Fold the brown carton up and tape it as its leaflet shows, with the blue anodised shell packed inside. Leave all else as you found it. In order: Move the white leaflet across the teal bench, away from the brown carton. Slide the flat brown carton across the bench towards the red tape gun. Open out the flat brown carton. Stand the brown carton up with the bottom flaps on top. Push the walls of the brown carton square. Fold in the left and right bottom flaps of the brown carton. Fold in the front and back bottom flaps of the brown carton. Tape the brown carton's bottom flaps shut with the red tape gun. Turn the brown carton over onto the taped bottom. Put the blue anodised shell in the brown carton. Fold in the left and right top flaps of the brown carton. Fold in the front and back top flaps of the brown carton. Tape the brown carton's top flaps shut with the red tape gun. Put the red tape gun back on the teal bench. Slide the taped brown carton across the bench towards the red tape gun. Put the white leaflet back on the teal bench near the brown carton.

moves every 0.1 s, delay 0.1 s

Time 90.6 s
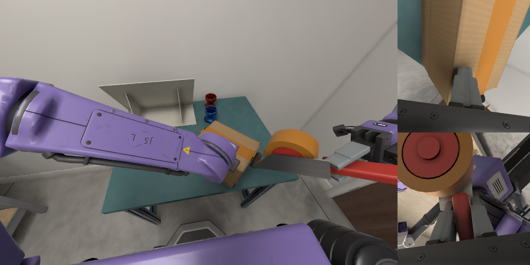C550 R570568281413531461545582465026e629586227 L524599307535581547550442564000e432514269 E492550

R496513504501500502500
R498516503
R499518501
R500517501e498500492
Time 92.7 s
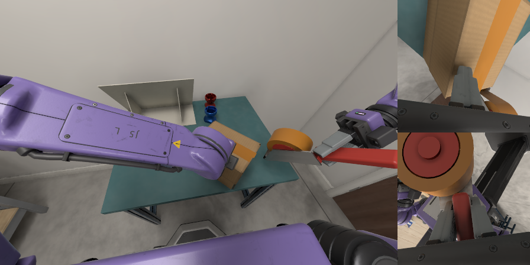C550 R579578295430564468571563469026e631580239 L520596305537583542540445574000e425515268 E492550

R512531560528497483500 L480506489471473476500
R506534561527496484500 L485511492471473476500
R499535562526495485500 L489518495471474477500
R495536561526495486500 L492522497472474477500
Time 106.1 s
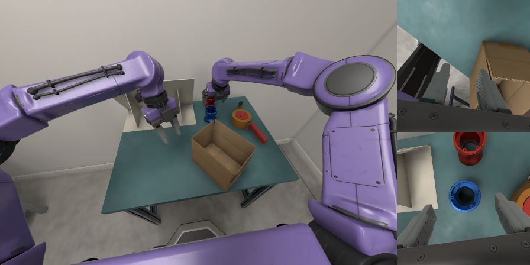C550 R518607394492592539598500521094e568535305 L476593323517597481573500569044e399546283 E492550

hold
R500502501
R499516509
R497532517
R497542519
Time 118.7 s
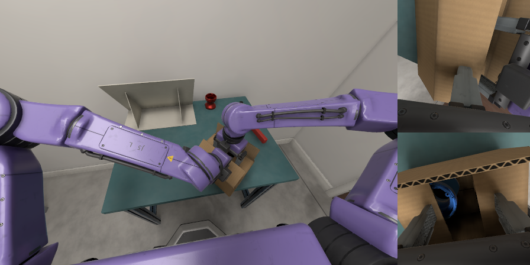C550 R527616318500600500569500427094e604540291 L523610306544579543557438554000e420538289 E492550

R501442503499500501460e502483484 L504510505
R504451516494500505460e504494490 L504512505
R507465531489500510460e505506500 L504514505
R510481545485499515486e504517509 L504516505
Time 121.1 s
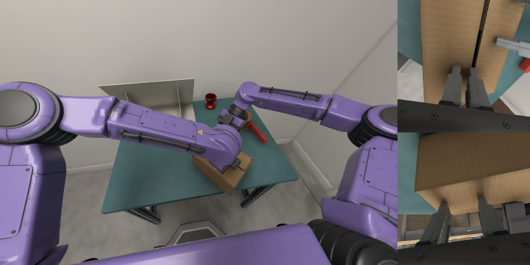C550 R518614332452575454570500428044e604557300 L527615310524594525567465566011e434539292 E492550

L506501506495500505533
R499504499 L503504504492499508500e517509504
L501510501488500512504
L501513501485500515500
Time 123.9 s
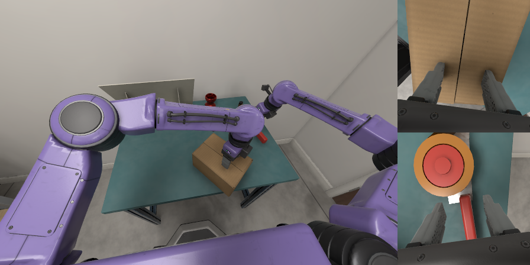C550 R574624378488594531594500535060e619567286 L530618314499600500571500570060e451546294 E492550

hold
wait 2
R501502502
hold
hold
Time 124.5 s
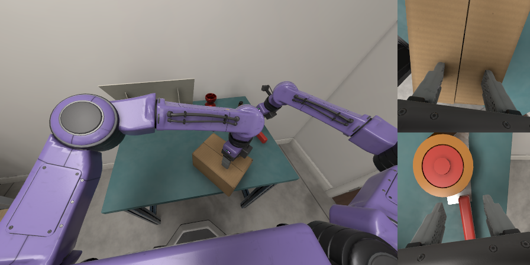C550 R574624378488594533594499535060e619568286 L530618314500600500571500570060e451546294 E492550

R500501501
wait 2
R500512501
R500524501
R500533501e500512502
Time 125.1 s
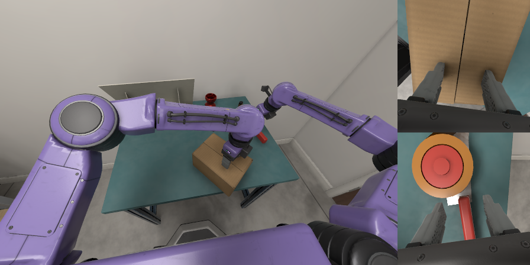C550 R574626378488594533594499535060e619568286 L530618314500600500571500570060e451546294 E492550

R500535500e499512503
R501534500
R501532500
R500522501
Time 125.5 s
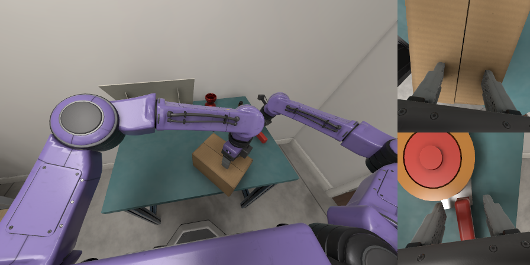C550 R574638378489594532594499535060e619571287 L530618314500600500571500570060e451546294 E492550

hold
R500504501
hold
R501501500500500500460
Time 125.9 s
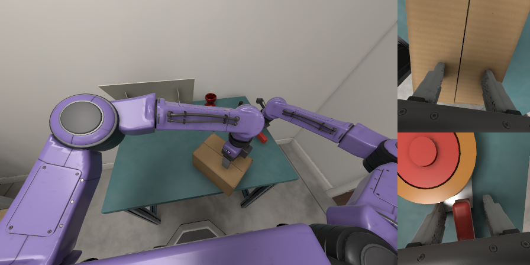C550 R574642378488594533594499535060e619572288 L530617314500600500571500570060e451546294 E492550

R500500500500500500460
R500500500500500500460
R500501501500500500474
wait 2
R500489501
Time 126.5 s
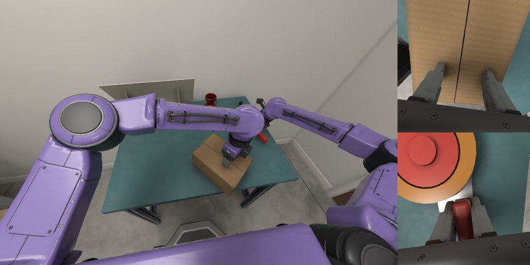C550 R574642378488594533594499535026e619572288 L530617314500600500571500570060e451546294 E492550

R498476500499500501500
R489463498497503502500
R478459494494506504500
R467458490491509505500
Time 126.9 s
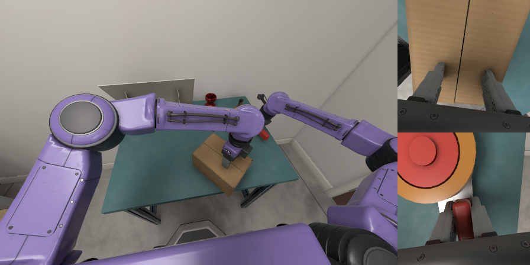C550 R572634377488595530594501533026e618570287 L530617314499600500571500570060e451546294 E492550

R459459488488512506500
R454460486486513506500
R452462486484514507500e477481521
R451464484482514507500e474482522
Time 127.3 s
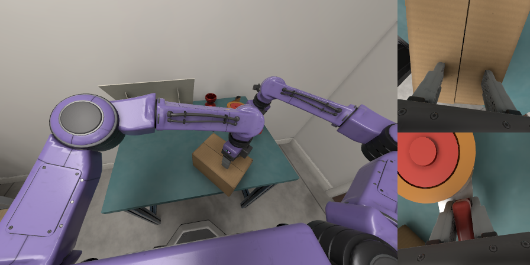C550 R556619372485598515598512517026e612562294 L530617314500600500571500570060e451546294 E492550

R450465484480515507500
R448466483478515507500
R447467483476515507500
R447469482475515507500
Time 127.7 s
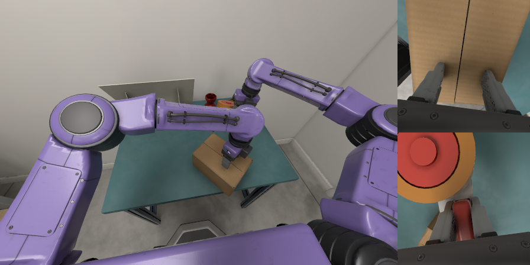C550 R541609367480598496598520498026e604557300 L530618314500600500571500570060e451546294 E492550

R448471483475515507500
R449472483475514507500
R450474483475514506500e464496515
R451475483474514506500
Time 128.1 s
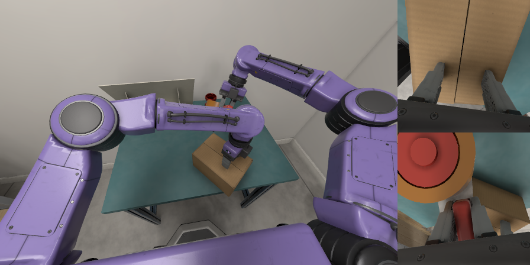C550 R523599360469590470594523474026e590552307 L530618314500600500571500570060e451546294 E492550

R452476484474514506500
R454477484474514505500
R455478484474514505500
R457478483474514504500
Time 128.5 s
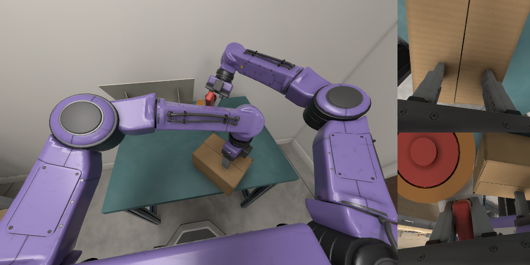C550 R505590353456573448585515450026e575552312 L530617314500600500571500570060e451546294 E492550

R459478483473513504500
R462479483473513503500
R466482483474512502500
R477495485480509501500
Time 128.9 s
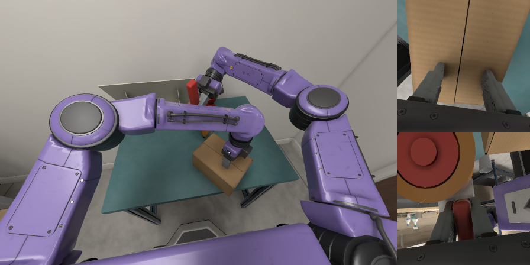C550 R492584348446554436577501436026e570554314 L530617314500600500571500570060e451546294 E492550

R489508488487505500500
R498512493
R501508498498501500500
R501502500
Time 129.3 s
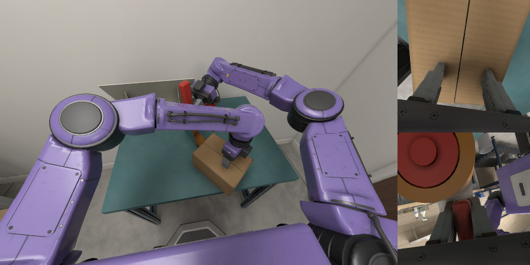C550 R488585344442544432573491432026e571556315 L530617314500600500571500570060e451546294 E492550

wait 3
R501499501
hold
hold
R506499496498501503500
R510499491496501505500
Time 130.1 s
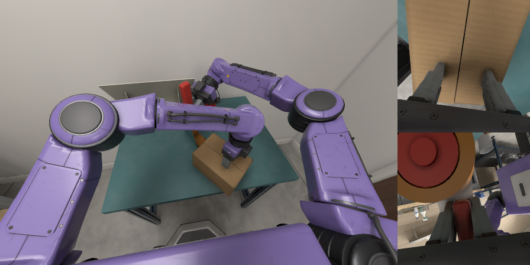C550 R488585344441544432573491432026e571556315 L530617314500600500571500570060e451546294 E492550

R513499489496501505500
R511499490
R508499493
R505498496
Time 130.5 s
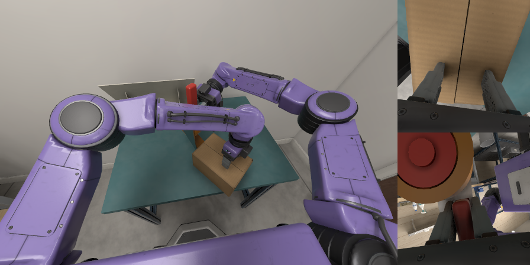C550 R491585340438538432572495431027e579557313 L531617313500600500571500570060e451546294 E492550

R503493499
R502487500
R502482500
R502480499
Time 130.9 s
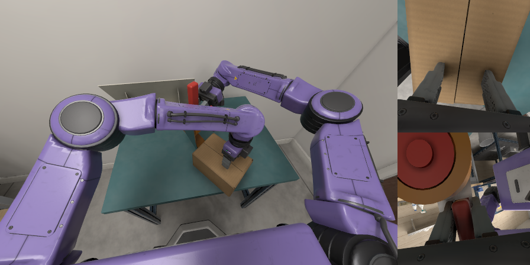C550 R492581340438538431572494431027e579555313 L531617313500600500571500570060e451546294 E492550

R501480499
R500481500
R499481502
R499481503498500498500
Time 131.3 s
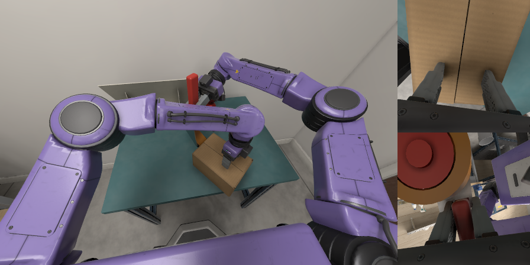C550 R492576340438538431572494431027e579553312 L531617313500600500571500570060e451546294 E492550

R500483501
R502486499
R505492496
R508498494
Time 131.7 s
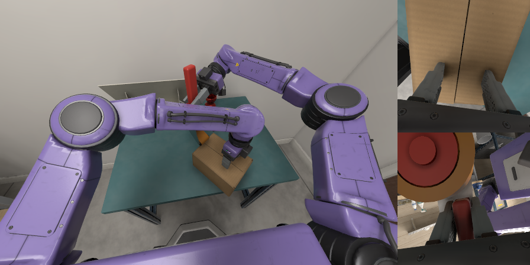C550 R491570340439538431572491431026e577551312 L530617314500600500571500570060e451546294 E492550

R509505493
R509509494
R506507496
hold
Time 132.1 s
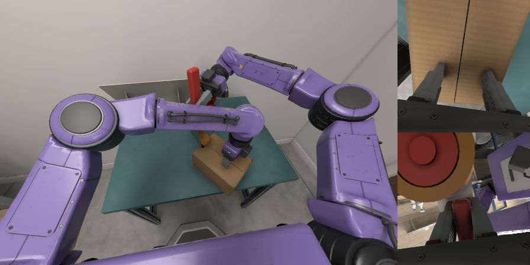C550 R494571337439538431572491431026e581551311 L530618314500600501571500570060e451546294 E492550

R501504500
hold
hold
R504504498 L496499496505498495500
R508504494 L491493491511496490470
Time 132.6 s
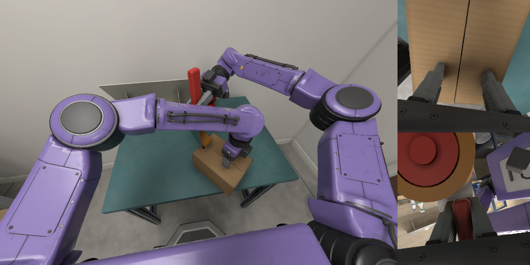C550 R494571337439538431572491431026e581551311 L530618314500600501571500570060e451546294 E492550

R512503491502499501500 L483490482517496484500e451475492
R514503487503499502500e522503493 L477490476520498481460e444474488
R516502485504499503500 L476494475522500479470e445476484
R519502483505500504500 L479500478522500479500e455480483
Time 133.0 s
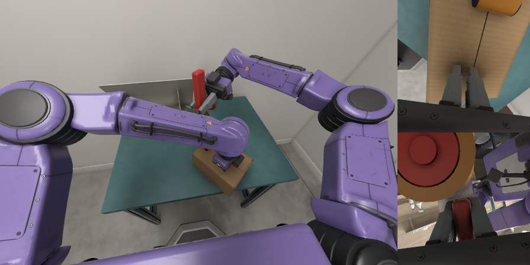C550 R498571333438538431572492431026e586551309 L525615308518596521566472570000e437539292 E492550

R523501480506500506500 L487507484519501482500
R528501476508499508500 L494511490514501486500
R536501469511499511500 L499509496508501492500
R542502463513499513500
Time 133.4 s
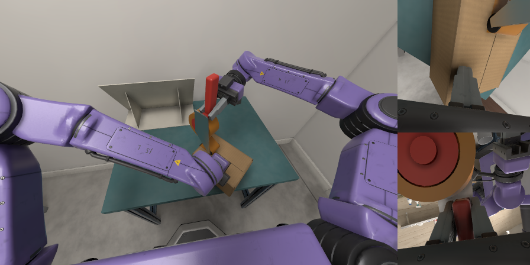C550 R507570325435538434572505431026e602553300 L520616303538582542556443560000e425534287 E492550

R547503459515499515500
R548506457515499515500
R547508457515499515500
R546510457514499514500
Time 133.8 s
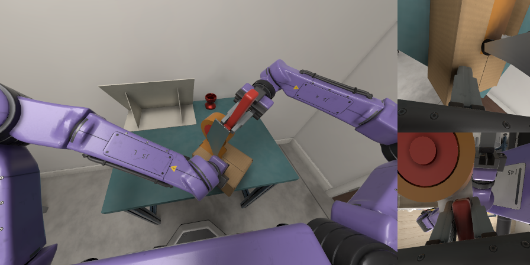C550 R523570310427536442568532434026e621561282 L520616303539582543556442559000e424534287 E492550

R546512457514499514500
R546514457514499514500
R546517458514499514500 L501506500
R545518459513499513500 L501507500
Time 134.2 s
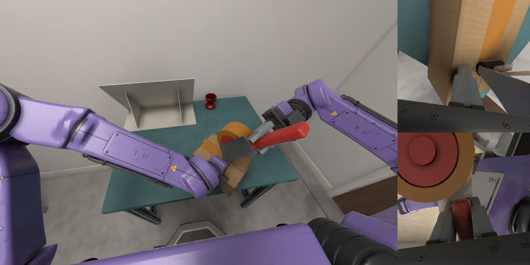C550 R539574295420531448559556442026e631576258 L520616303539582543556442559000e424534287 E492550

R544520460513499513500
R542522461513499513500 L501507500
R542524462513499513500e484535431
R540524464512499512500e480526434
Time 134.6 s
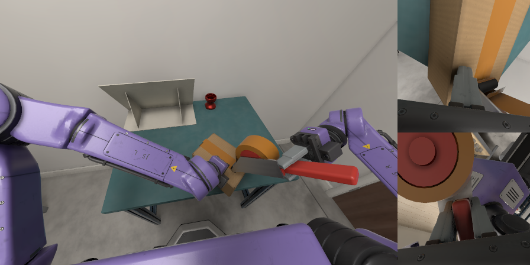C550 R553580282415524454547576455026e629592232 L520617303539581543556442559000e424534287 E492550

R533519470509499508500
R524513478505499504500
R514507487
R507505495
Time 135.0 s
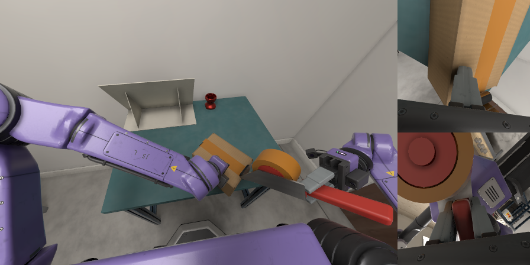C550 R563585273413521455540583462026e623596217 L520616303539581543556442559000e424534287 E492550

R500503502
R495504506
R495508506
R497513504
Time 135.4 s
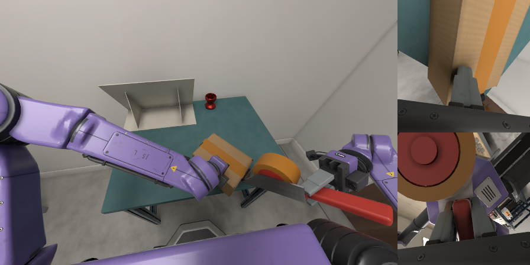C550 R562586273414522454542582461027e623595218 L520616303539581543556442559000e424533287 E492550

R498516503
R499517502
R499517501
R499515502501500502500
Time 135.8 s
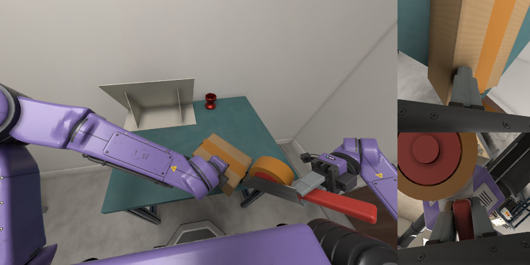C550 R562592274414522454542582460027e623596218 L520616303539581543556442559000e424533287 E492550

R494504507497500497500
R488491513492500491500
R483483516489500487500
R482482516488500488500
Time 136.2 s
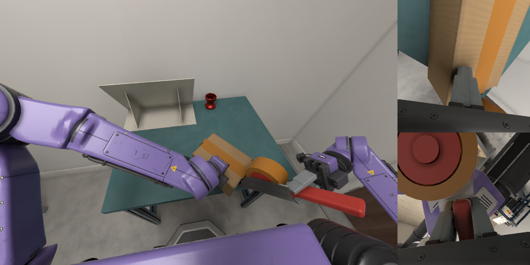C550 R559593276416526452549575456027e625595221 L520616303539581543556442559000e424533287 E492550

R488488511492501493500
R494493506496501497500
hold
hold
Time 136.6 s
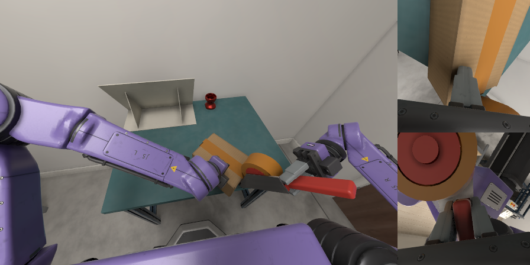C550 R555589279419530450556564448027e629590230 L520616303539581543556442559000e424533287 E492550

hold
R511501494503501503500
R522502488505501503500 L500506500
R535506496509501495500 L499498498
R541508511512499485500 L496491497
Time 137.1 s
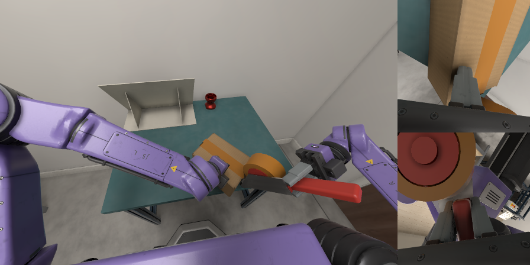C550 R558589277418529451554567449026e628592226 L520616302539581543556442560000e424533287 E492550

R541511531517499478500 L486490496498500502500
R537512543521498477500 L474493498498500502500
R529515553524497479500 L466502497498500503500e469503492
R522517559526496481500 L466510497497500503500e471508495
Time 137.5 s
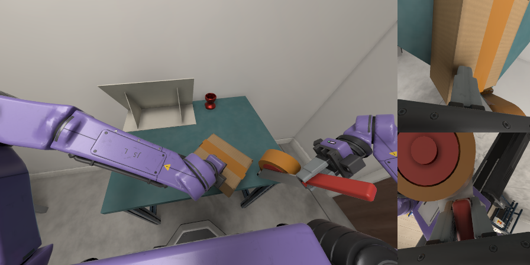C550 R573594287429558460570560463026e629587233 L514614301538583541557444561000e416532283 E492550

R515520564526495483500 L476521498497500503500
R510522566527495484500 L487530499497500503500
R505524566526494485500 L495536499497500503500
R501525565526493486500 L498536499
